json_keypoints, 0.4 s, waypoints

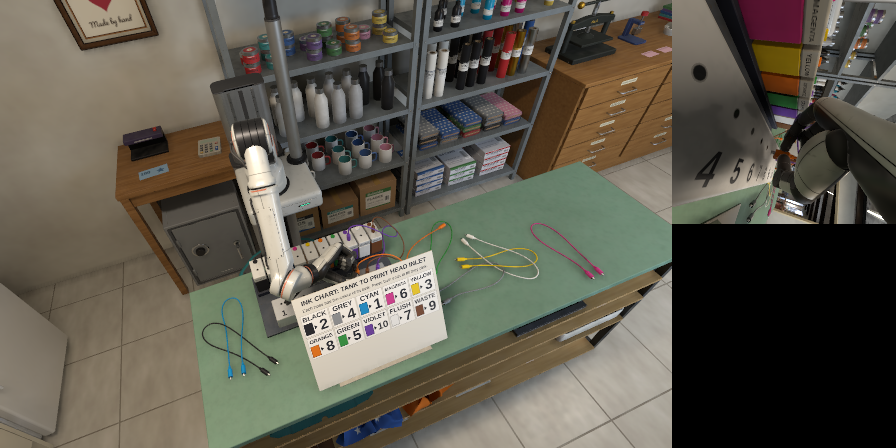R 561 179 934, 31 79 -53, -93 37 2, 0, tips 24 54 154, 27 81 157, 9 64 89, -15 61 79, -31 60 72. Base. Camera 1250 -91 1960, -66 20 -73, 36 93 -7
{"arm": {"points": [524.8, 83.8, 997.2, 570.8, 175.1, 933.5, 552.2, 182.5, 934.0], "thumb": [23.7, 53.7, 154.1], "index": [27.0, 80.6, 157.3], "middle": [9.0, 63.9, 88.5], "ring": [-14.7, 60.8, 79.3], "little": [-31.4, 59.5, 72.1]}, "base": [0.0, 0.0, 0.000]}

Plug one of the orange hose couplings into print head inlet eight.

{"arm": {"points": [524.5, 79.4, 994.2, 570.6, 170.3, 930.2, 552.1, 177.8, 930.5], "thumb": [28.3, 75.5, 140.9], "index": [30.4, 59.3, 144.1], "middle": [9.0, 63.9, 88.4], "ring": [-15.0, 61.2, 78.8], "little": [-30.8, 59.5, 72.1]}, "base": [0.0, -0.2, 0.000]}
